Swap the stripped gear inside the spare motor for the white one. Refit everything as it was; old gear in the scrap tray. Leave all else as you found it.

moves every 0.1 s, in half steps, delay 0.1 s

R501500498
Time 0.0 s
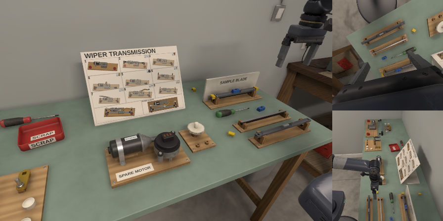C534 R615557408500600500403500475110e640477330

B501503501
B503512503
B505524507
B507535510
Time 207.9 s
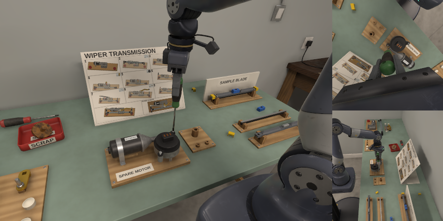C534 R510569373499600500469500405033e561476314

R504508499500618500500
R503508500500618500500
R501508499500620500500
R501508499500620500500
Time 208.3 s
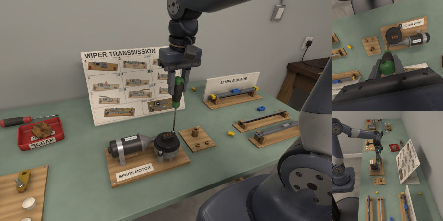C534 R510569373499600501406500465033e561476314

R503508497500618500500
R501508499500618500500
R501508499500620500500
R501508499500622500500
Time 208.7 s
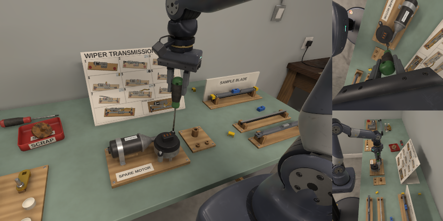C534 R510569373501600501414500551033e561476314

R500508497500618500500
R499508499500618500500
R500508500499620499500
R500508500500620500500
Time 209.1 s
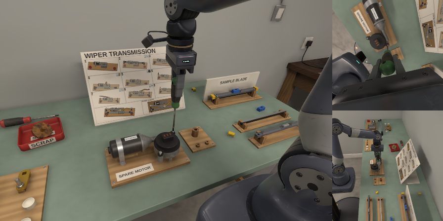C534 R510569372501600500487500599033e561476314

R500508500500612500500
R500508500500568500500
R501508499500526500500
hold
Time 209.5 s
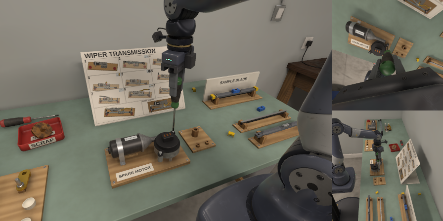C534 R510570372501600499548500588033e560476315

hold
R501498501
R501490501500492500500
R503488500500450500500
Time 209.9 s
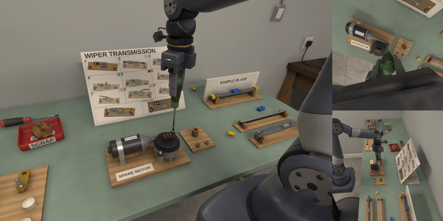C534 R510569372501600500549500587033e560476314

R503492500500406500500
R503498500500386500500
R503498500500384500500
R503498500500382500500
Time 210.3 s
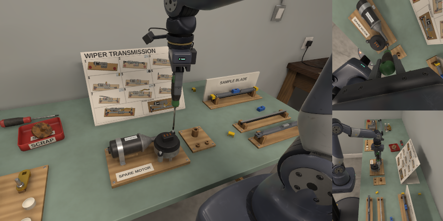C534 R510568372501600500481500598033e561476314

R503498500500382500500
R503500500500380500500
R504500502500380500500
R503500503500382500500
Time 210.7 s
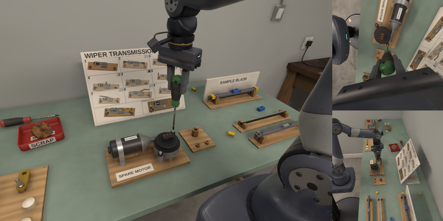C534 R510568373501600501412500547033e561476313

R501498501500382500500
R500498500500382500500
R500498500500382500500
R501500501500384500500
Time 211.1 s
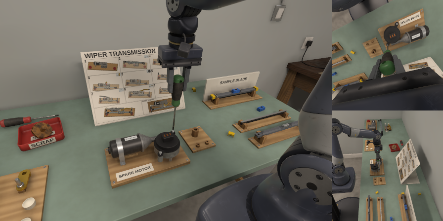C534 R510568373500600501409500460033e562476313

R501500501500382500500
R500498500500382500500
R500498500500382500500
R500500500500382500500
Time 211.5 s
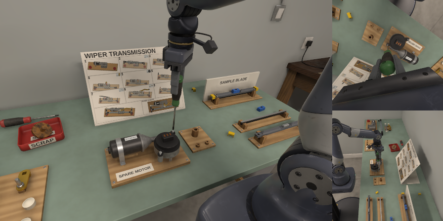C534 R510568373499600500474500403033e562476313

R501500499500382500500
R501498499500380500500
R501498499500380500500
R500500500500382500500
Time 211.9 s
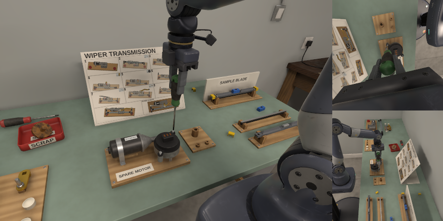C534 R510568373499600499560500420033e561476314

R500500500501392501500
R501498499501432501500
R503498500500474500500
R503498500
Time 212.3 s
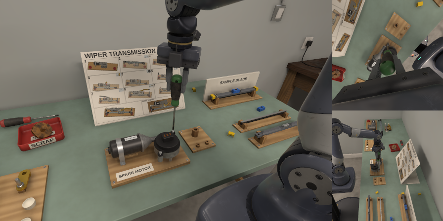C534 R509568373499600499596500471033e561476314

hold
hold
R500500500
R500502500
R500508500
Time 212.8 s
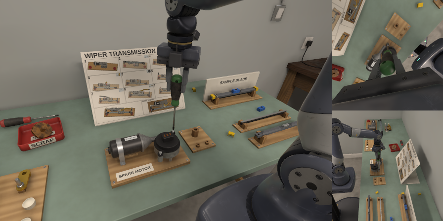C534 R509568373500600499596500472033e561476314

R501514499500508500500
R503510500500550500500
R503506500500594500500
R503506500500616500500
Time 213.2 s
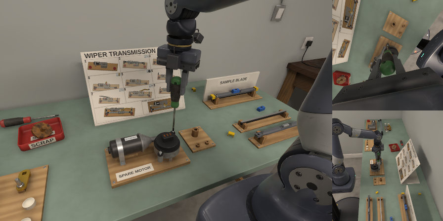C534 R509570373499600499586500448033e560476315

R503506500500620500500
R504506502500620500500
R504506502500618500500
R503506500500620500500
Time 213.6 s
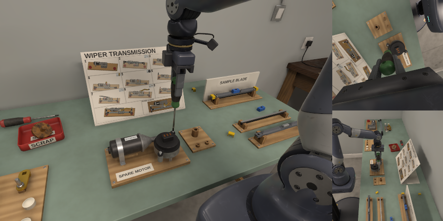C534 R510570373499600500514500401033e561476314

R504506499500622500500
R504506499500618500500
R504506499500620500500
R504506499499620499500
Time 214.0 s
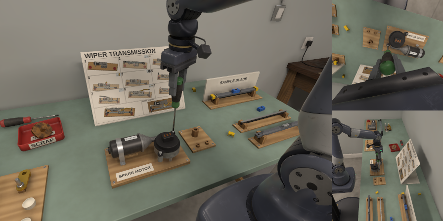C534 R510570373499600501431500427033e561476314

R503506497500622500500
R503506497500618500500
R503506497500620500500
R501506499499622501500
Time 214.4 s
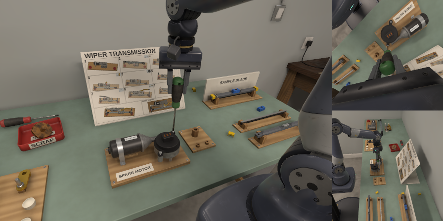C534 R510570373500600502400500508033e561476314

R500506497499620501500
R500506497500618500500
R500506497500620500500
R499506499499620501500
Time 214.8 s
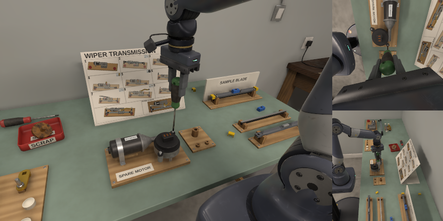C534 R510570372501600501444500583033e561476314

R499506499499620501500
R499506499499618501500
R499504499500612500500
R500496500500572500500
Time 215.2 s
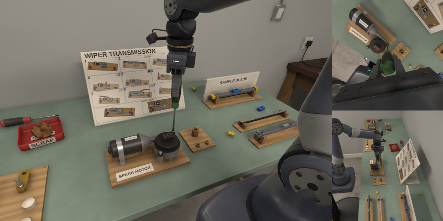C534 R510570372501600500530500595033e560476314

R501490499499516501500
R503488500499456501500
R503494500500406500500
R503498500501386501500
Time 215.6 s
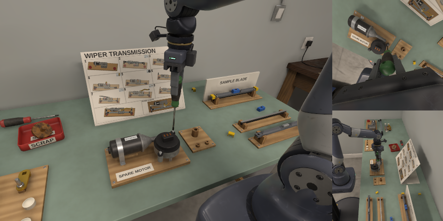C534 R510568372501600499525500597033e561476314

R503500500501384501500
R504498499500384500500
R503498500500384500500
R504500502500382500500
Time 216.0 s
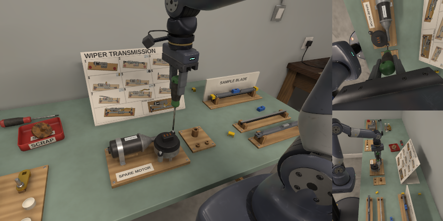C534 R510568372501600501440500580033e561476313

R504500502500382500500
R501498501500380500500
R501498501500382500500
R501500501500382500500
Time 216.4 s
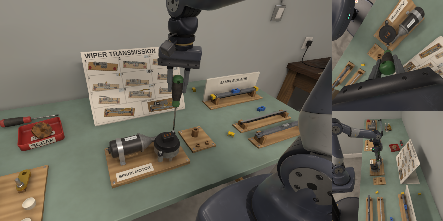C534 R510568373500600501400500503033e562476313

R501500501500384500500
R500498503500384500500
R500498503500380500500
R500500500500380500500
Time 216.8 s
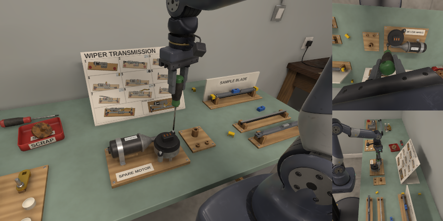C534 R510568373499600500435500424033e561476314

R500500500500382500500
R500498500500382500500
R500498500500382500500
R500498500500382500500
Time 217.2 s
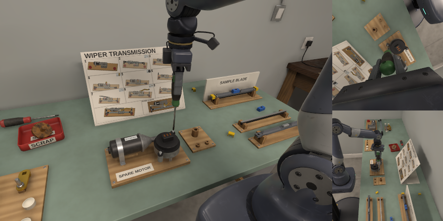C534 R510568373499600500519500402033e561476314

R500498497501382501500
R500500497501382501500
R501500499500390500500
R501498499500430500500
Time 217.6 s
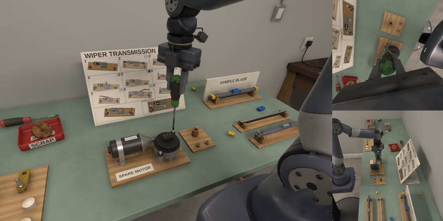C534 R509568373499600499588500452033e561476314

hold
R501498499500496500500
R501500501
hold
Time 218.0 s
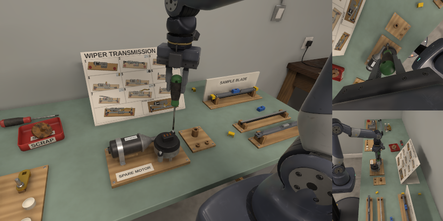C534 R509568373500600499596500472033e561476314

hold
hold
R501506499
R501514499500508500500
R503512500500550500500
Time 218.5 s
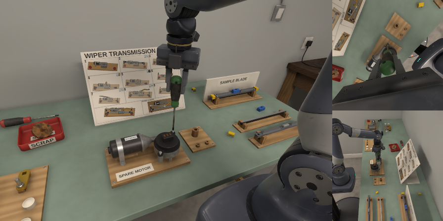C534 R509569373500600499596500471033e561476314

R504506502500594500500
R504506502500616500500
R503506500500620500500
R503506500500620500500
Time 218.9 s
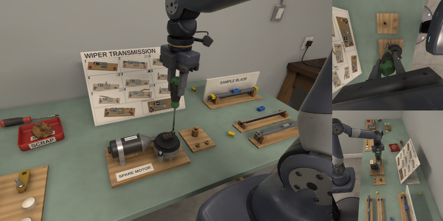C534 R509570373499600500555500416033e560476315

R503506500500620500500
R504506502500618500500
R504506499500618500500
R504506499500620500500
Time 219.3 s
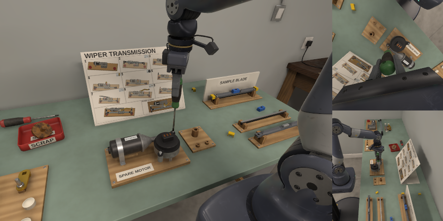C534 R510570373499600500470500405033e561476314

R504506499500620500500
R504506499499620501500
R503506497500620500500
R503506497500618500500
